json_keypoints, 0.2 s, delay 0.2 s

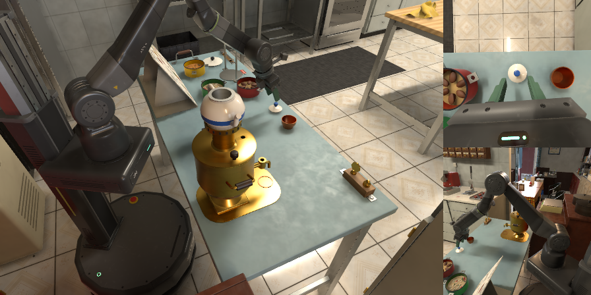R 603 394 84, 30 22 -93, 59 -81 0, 45. Camera 567 -629 722, -14 72 -68, 99 15 -4
{"arm": {"points": [567.5, 366.9, 195.2, 584.3, 420.0, 83.9, 622.5, 367.2, 83.6]}}

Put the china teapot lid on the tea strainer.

{"arm": {"points": [572.3, 371.3, 177.1, 589.6, 424.3, 65.9, 627.7, 371.4, 65.7]}}
